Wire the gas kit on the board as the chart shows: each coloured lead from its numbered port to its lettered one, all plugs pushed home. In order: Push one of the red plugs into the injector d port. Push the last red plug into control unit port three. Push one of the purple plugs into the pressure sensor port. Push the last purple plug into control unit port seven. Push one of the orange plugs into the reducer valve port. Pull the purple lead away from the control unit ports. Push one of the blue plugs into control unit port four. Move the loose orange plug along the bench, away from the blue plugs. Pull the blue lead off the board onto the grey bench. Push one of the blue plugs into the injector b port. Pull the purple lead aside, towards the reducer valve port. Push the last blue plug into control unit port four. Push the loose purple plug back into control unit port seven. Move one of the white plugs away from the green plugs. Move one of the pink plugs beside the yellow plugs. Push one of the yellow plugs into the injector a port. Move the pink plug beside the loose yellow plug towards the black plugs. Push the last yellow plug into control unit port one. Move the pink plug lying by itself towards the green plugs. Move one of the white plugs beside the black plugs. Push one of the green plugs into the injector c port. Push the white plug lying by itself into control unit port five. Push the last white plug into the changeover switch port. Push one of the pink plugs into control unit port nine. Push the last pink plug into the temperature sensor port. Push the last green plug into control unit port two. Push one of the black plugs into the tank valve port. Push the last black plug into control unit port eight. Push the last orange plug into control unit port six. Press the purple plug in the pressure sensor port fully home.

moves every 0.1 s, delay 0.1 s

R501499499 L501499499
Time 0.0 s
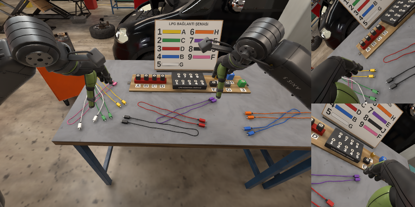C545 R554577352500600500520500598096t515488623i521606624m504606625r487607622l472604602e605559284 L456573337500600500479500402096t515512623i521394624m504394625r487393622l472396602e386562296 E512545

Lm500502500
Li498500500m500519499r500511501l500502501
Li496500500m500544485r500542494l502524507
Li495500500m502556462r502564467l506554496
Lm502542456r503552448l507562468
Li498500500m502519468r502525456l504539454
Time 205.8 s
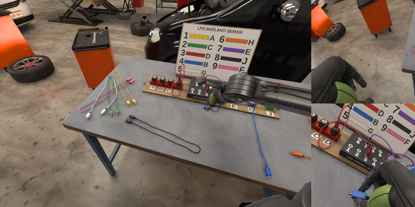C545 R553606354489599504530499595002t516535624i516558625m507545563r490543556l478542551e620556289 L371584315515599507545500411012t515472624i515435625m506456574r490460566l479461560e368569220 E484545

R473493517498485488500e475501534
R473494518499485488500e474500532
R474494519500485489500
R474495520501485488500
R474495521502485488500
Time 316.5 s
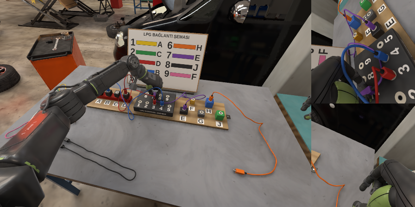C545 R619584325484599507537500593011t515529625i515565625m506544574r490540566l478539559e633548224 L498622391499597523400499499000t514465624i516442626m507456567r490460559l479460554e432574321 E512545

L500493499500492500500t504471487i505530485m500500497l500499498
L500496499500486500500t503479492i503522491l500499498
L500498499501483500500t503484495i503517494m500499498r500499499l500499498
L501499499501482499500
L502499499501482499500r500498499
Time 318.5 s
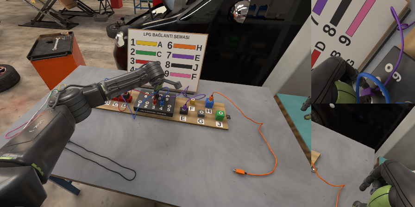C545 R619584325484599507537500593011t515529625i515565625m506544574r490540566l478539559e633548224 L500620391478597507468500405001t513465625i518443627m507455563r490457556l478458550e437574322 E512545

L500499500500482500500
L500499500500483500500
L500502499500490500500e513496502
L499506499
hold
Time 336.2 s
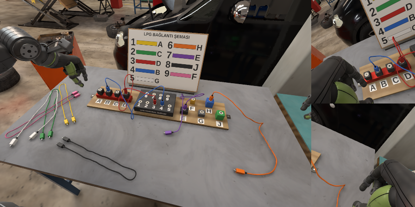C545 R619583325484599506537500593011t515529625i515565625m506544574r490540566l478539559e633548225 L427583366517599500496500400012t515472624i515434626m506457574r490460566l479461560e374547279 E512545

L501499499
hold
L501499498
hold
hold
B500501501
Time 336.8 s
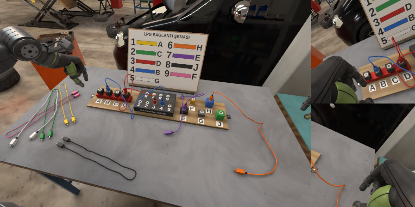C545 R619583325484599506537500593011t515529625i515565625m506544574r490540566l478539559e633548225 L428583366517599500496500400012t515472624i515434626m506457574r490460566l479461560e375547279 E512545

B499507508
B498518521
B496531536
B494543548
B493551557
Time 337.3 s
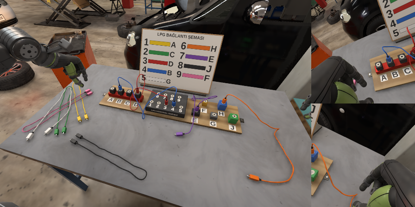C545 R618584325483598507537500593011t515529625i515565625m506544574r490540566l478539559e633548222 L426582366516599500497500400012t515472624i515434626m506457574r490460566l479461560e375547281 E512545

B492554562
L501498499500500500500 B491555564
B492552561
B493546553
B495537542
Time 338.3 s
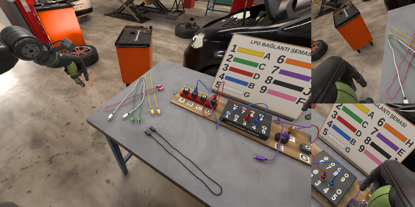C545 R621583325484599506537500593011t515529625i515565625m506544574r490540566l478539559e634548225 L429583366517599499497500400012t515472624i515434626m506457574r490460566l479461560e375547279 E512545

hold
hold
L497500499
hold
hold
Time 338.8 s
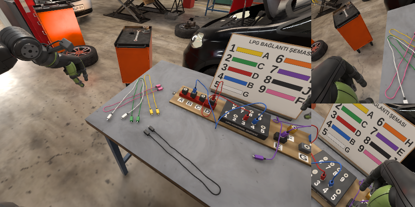C545 R619583325484599506537500593011t515529625i515565625m506544574r490540566l478539559e634548225 L428583366517599499497500400012t515472624i515434626m506457574r490460566l479461560e375547279 E512545

hold
R500499499 E488500
E462500
E430500
E407500
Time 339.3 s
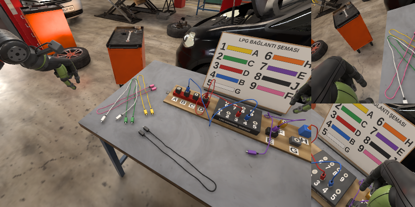C545 R611583335484599505529500596011t515529625i515565625m506544574r490540566l478539559e633548236 L416583359517599501505500400012t515472624i515434626m506457574r490460566l479461560e371547268 E507545

E402500
E420500
E451500
hold
hold
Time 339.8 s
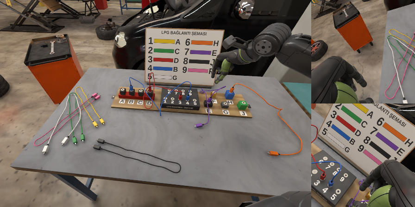C545 R558583371483599498488500599011t515529625i515565625m506544574r490540566l478539559e619548291 L371583314515599508545500411012t515472624i515434626m506457574r490460566l479461560e367547213 E483545

hold
hold
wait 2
R501504496500499503500
R503511492499498506500
R505522486498497510500
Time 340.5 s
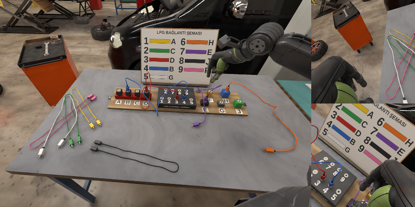C545 R556584372481598497486500599011t515529625i515565625m506544574r490540566l478539559e619548292 L370583312515599508547500412012t515472624i515434626m506457574r490460566l479461560e367547210 E482545

R505531482498496513500
R506536479498496514500
R506537478498496514500
R506537478497496514500
R506537480496496514500
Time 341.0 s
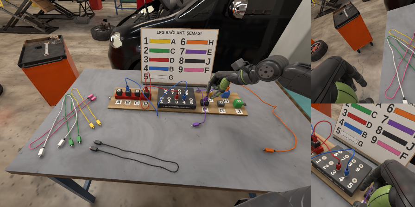C545 R558601362461592492479500598011t515529625i515565625m506544574r490540566l478539559e624552279 L370583312515599508547500412012t515472624i515434626m506457574r490460566l479461560e367547211 E482545

R504535484496496514500
R502532488497496513500
R500531493498496511500
R498529497498497508500
R498522499499499504500
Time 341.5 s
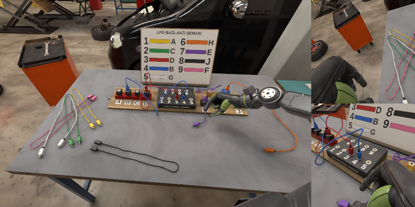C545 R559619355441579482471500596011t515529625i515565625m506544574r490540566l478539559e625554278 L370583312515599508547500412012t515472624i515434626m506457574r490460566l479461560e367547211 E482545

R498515499
R499507498
hold
hold
hold
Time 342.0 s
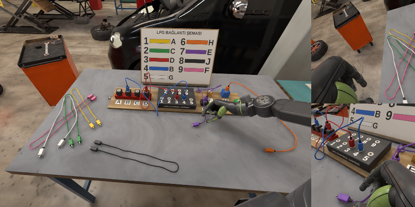C545 R558627354438576481471500596011t515529625i515565625m506544574r490540566l478539559e624554281 L370583312515599508547500412012t515472624i515434626m506457574r490460566l479461560e367547211 E482545

hold
hold
R500499500
hold
R500499500
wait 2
R496502496500502496500
R490502493501504493500
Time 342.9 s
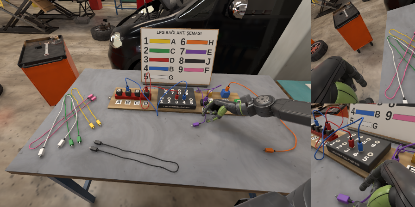C545 R558627354439577481471500596011t515529625i515565625m506544574r490540566l478539559e624554281 L370583312515599508547500412012t515472624i515434626m506457574r490460566l479461560e367547211 E482545

R488502492502505493500
R488500494502505494500
R489502496502503496500
R492505497
R494509497
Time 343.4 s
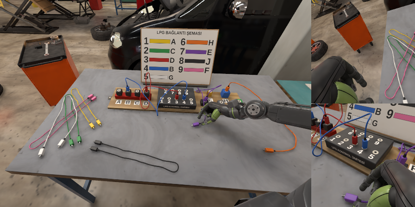C545 R552629352446583488478500598011t515529625i515565625m506544574r490540566l478539559e624554280 L370583312515599508547500412012t515472624i515434626m506457574r490460566l479461560e367547211 E482545

R494510498
R494509498
R494507498
R496505498
R498503499
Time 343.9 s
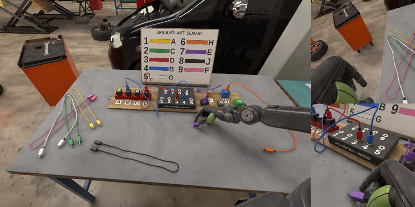C545 R549634351446583488478500598011t515529625i515565625m506544574r490540566l478539559e623555284 L370583312515599508547500412012t515472624i515434626m506457574r490460566l479461560e367547211 E482545

hold
R500501499
Rt500506500i500496500
hold
Rt500507500i500495500
Rt500508499i501495500
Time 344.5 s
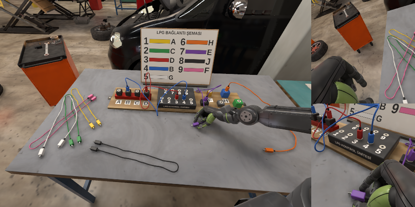C545 R549634351446583488478500598008t515530625i515562625m506544574r490540566l478539559e622555284 L370583312515599508547500412012t515472624i515434626m506457574r490460566l479461560e367547211 E482545

Rt499507499i500495500
Rt499508499
Rt500512496i502490496m500500499
Rt502523491i504479491m500500497r500500497l501500497
Rt503533484i506470484
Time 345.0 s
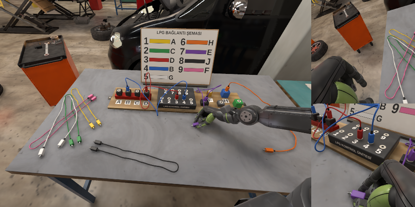C545 R549634351446583488478500598003t516534625i516559626m506544574r490540566l478539559e622555285 L370583312515599508547500412012t515472624i515434626m506457574r490460566l479461560e367547211 E482545

Rt503533485i506470485m500500497r500500497
Ri505470485m500500497r500500497l501501498
Rm500500497l501501498
Rm500500497r500500497l500501498
R500499500
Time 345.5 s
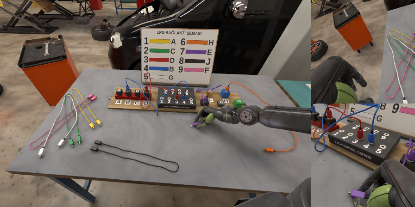C545 R549634351446583488478500598000t516535625i516558625m507544569r490540561l479540555e622555284 L370583312515599508547500412012t515472624i515434626m506457574r490460566l479461560e367547211 E482545

R501492500500499499500m500500497r500500497l500500498
R501482501501499497500t502530487i505472487m500500497
R502473502502498496500t501522492i503480492m500500497r500501497l500501498
R502466502502497494500t501518494i503484494m500500497l500501498
R502462503502497493500t502521492i504480492
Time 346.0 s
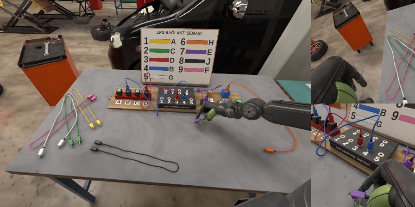C545 R549626352450586488476500597001t515536625i516559626m507544565r491541557l479541552e624554282 L370583312515599508547500412012t515472624i515434626m506457574r490460566l479461560e367547210 E482545

R502461505502497492500t502518494i503483494m500501498r499501499l500501499
R501463510502497490500t502521492i502480492r499502499
R501467515503498488500t503524491i502477490
R500472519504499486500t503523491i504478491
R499476523505499485500t503516495i503484495
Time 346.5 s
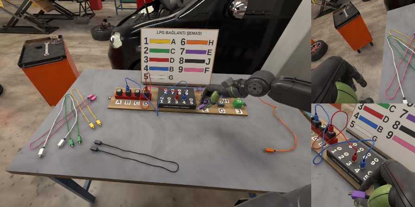C545 R551607357468594491471500596001t515536625i516559626m507545562r490543556l478542551e624553281 L370583312515599508547500412012t515472624i515434626m506457574r490460566l479461560e367547211 E482545

R499478525505499484500e487490526 Le501500500
R499479525505499484500i503484494e484487527
R500479526505500484500
R500480525505500484500
R498480525506499484500
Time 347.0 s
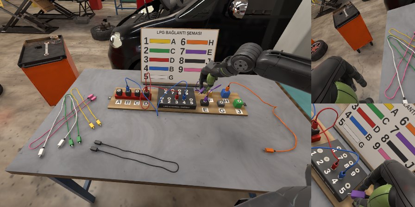C545 R552597372498600499470500595002t515535625i517559626m507545562r490543556l478542551e617548295 L370583312515599508547500412012t515472624i515434626m506457574r490460566l479461560e367548210 E482545

R498482524506500483500t502518493i501483493
R494484524506500483500
R490486524505500484500t503521492i503480492
R484491523505500484500t503517494i503483494
R479496522506500484500e464486527
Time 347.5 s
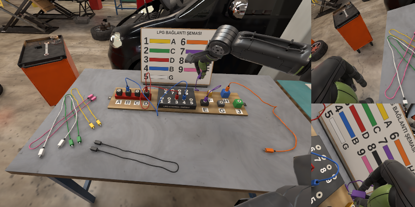C545 R549588386528596509470500595001t515536625i516559626m507545562r490543556l478542551e605542309 L370583312515599508547500412012t515472624i515434626m506457574r490460566l479461560e367548210 E482545

R474499521506500483500t503520493i503480492e459487527
R472499520506500484500t503523491i504477490
R471502518505499485500t503526489i504474488
R471504516505500485500t504528488i504471486
R469508512505500486500t504531485i506469484
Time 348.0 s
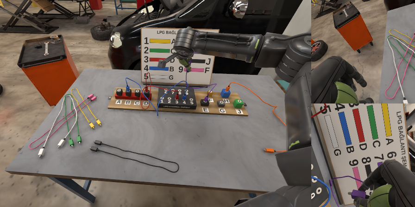C545 R536588398555582517469500595001t516536624i516559626m507545562r490543556l478542551e583537322 L370583312515599508547500412012t515472624i515434626m506457574r490460566l479461560e367548210 E482545

R468510507505500488500
R469512501504500490500t503525490i505475489
R470512498503499492500t502516494i502483493
R475511496502499494500t502515495i503484494e468506505
R481510496502500496500e474505503
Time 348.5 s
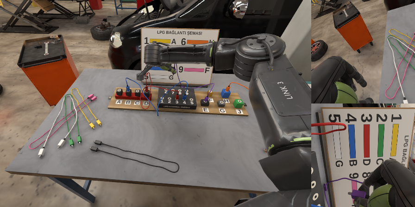C545 R519593400570568523469500595001t516536624i516559626m507545562r490543556l478542551e560540329 L370583312515599508547500412012t515472624i515434626m506457574r490460566l479461560e367548210 E482545

R493514498501500498500t502515495e486507502
R504519501
R510522502
R511523502
R509522502499500500500
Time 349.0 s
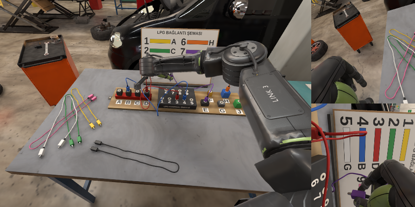C545 R518603401572565523469500595001t516536625i517559626m507545562r490543556l478542551e554544330 L370583312515599508547500412012t515472624i515434626m506457574r490460566l479461560e367548210 E482545

R509522502
R509522502
R509521502 L501499499
R507513501
hold
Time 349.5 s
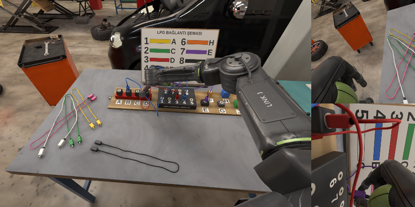C545 R522615402572565523469501595001t516536625i517559626m507545562r490543556l478542551e555551331 L370583312515599508547500412012t515472624i515434626m506457574r490460566l479461560e367548210 E482545

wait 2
R501499499
hold
R502500499
hold
R502499499
hold
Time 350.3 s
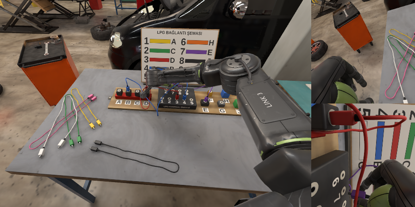C545 R523616402572566523469501595001t516536625i517559626m507545562r490543556l478542551e556552331 L370583312515599508547500412012t515472624i515434626m506457574r490460566l479461560e367548210 E482545

hold
R501502500503500501500e498499501
R501506500505500502500
R500506499504500502500
R501504499
R501503499
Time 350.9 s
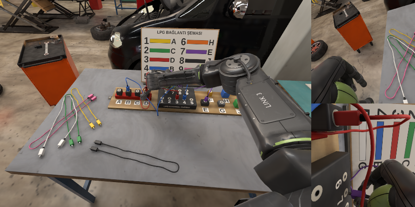C545 R523618402571566526469496595001t516536625i517559626m507545562r490543556l478542551e556552331 L370583312515599508547500412012t515472624i515434626m506457574r490460566l479461560e367548210 E482545

R501503499t503515495
R501502499
Rt501516494
Rt501519493i502481493
Rt502522492i503478491
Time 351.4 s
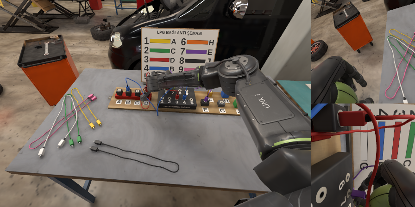C545 R523619402571566526469495595001t516536625i517559626m507545562r490543556l478542551e555553331 L370583312515599508547500412012t515472624i515434626m506457574r490460566l479461560e367548210 E482545

Rt503526489i504474488
R502501499t502523491i503476490
R503503498t503525490i502473488
R503504497t504528488i503470486
R503505496t504530486i503468484
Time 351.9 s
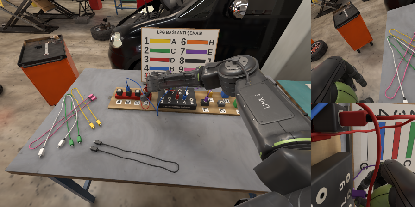C545 R523619402571566526469495595000t514537624i518560626m507545562r490543556l478542551e556554331 L370583312515599508547500412012t515472624i515434626m506457574r490460566l479461560e367548210 E482545

Ri506468484
R503504498
hold
R503503498
hold
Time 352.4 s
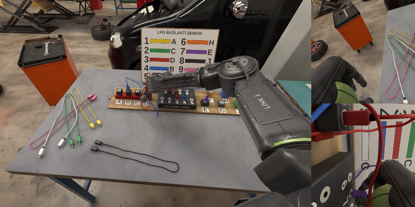C545 R523620402571566527469495595000t514538624i516560626m507545562r490543556l478542551e556554331 L370583312515599508547500412012t515472624i515434626m506457574r490460566l479461560e368548210 E482545

R504504498
R504505498
R504506497
R504506497
R504506497
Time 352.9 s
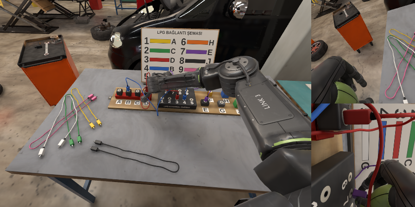C545 R523620402570566527469494595000t514538624i516560626m507545562r490543556l478542551e556554331 L370583312515599508547500412012t515472624i515434626m506457574r490460566l479461560e368548210 E482545

hold
hold
R504507496
R504509496
R504510496
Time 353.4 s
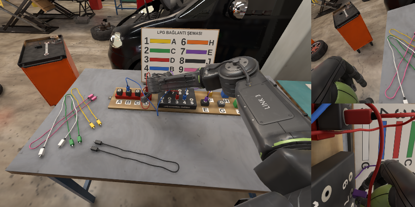C545 R523621402570566527469494595000t514538624i516560626m507545562r490543556l478542551e556554331 L370583312515599508547500412012t515472624i515434626m506457574r490460566l479461560e368548210 E482545

R504509497
R504508497
hold
hold
hold
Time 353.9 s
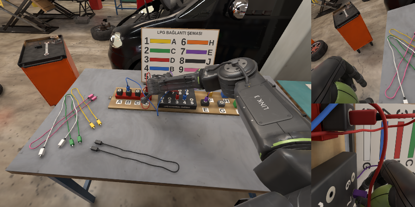C545 R523622402570566527469494595000t513538624i516561626m507545562r490543556l478542551e556555331 L370583312515599508547500412012t515472624i515434626m506457574r490460566l479461560e368548211 E482545

R503504499
R502500500
R502499500
R502498500
hold
hold
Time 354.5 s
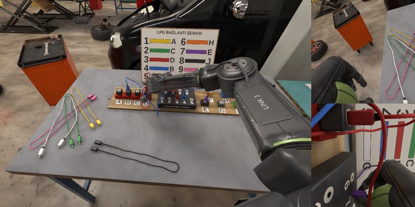C545 R523621402571566526469495595000t515538624i516560626m507545562r490543556l478542551e556555331 L370583312515599508547500412012t515472624i515434626m506457574r490460566l479461560e367548210 E482545

Rt503527488i505471487
Rt502519492i503478491m500500502r500499502l500499501
Rt501503498i501493497m500499507r500498506l501499503
Rt500492500i500504499m500499507r500497507l501498507
Rt500491500i499506499m499499509r500499507l500498504
Rt500491500i499506500l500499502
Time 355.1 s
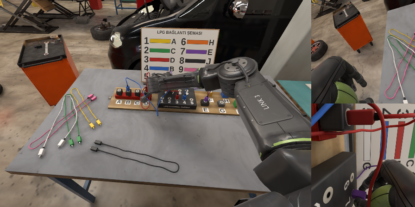C545 R523621402571566526469496595004t515534624i516562625m507544569r490540562l479540556e556555330 L370583312515599508547500412012t515472624i515434626m506457574r490460566l479461560e367548210 E482545

Rt500495500m500499504r500501503l500500502
Rt500499500i500501500m500500502r500500502
hold
Ri500499500l500500501
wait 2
R497495498l501500501
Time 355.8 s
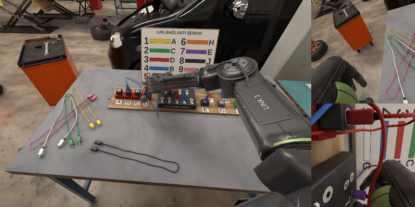C545 R523621402571566526469496595012t515528624i515566625m506544574r490540566l478540559e556555331 L370583312515599508547500412012t515472624i515434626m506457574r490460566l479461560e367548210 E482545

R492491496
R487485494
R484479492
R483473492e490485500
R485470494l500499500e492482499
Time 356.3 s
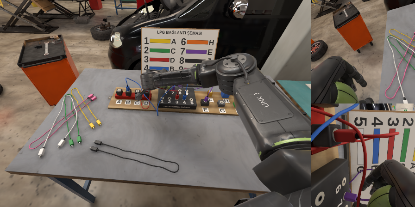C545 R516614399571566526469495595012t515528624i515566625m506544574r490540566l479540559e553552331 L370583312515599508547500412012t515472624i515434626m506457574r490460566l479461560e367548210 E482545

R492474496
R499479497
R503472499499501504500
R506467498497502509500
R513470494495502513500
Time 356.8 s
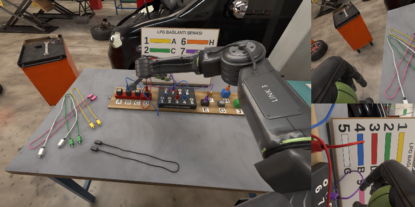C545 R513599398568569525470495595012t515528624i515566625m506544574r490540566l479539560e553544330 L370583312515599508547500412012t515472624i515434626m506457574r490460566l479461560e368548210 E482545

R522477490494502516500e537486494
R531484486494503518500
R535488482494504519500
R537491480494503519500
R538490480495503518500
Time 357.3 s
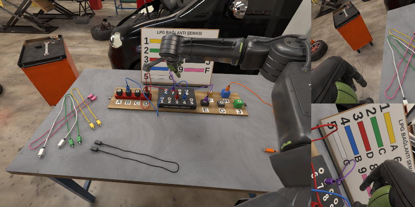C545 R526591391544589513476497597012t515528624i515566625m506544574r490540566l479539560e576539325 L370583312515599508547500412012t515472624i515434626m506457574r490460566l479461560e367548210 E482545

R538490481495503518500
R538490481495503519500
R537491480495503519500
R538492480495503519500
R537492481495502519500
